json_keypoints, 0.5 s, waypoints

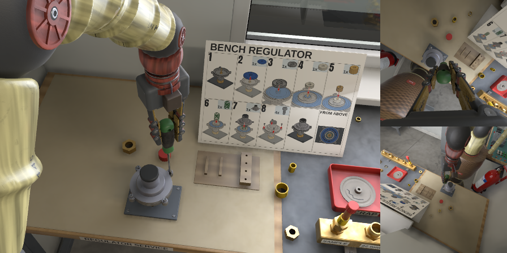R 482 -95 254, 0 0 -100, 55 -83 0, 30. Camera -37 -179 950, 61 4 -79, 7 -100 1
{"arm": {"points": [481.7, -95.0, 374.3, 467.9, -73.9, 254.3, 495.7, -116.0, 254.3]}}

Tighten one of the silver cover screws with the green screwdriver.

{"arm": {"points": [482.1, -95.1, 375.0, 480.6, -74.4, 255.0, 486.4, -115.3, 255.0]}}
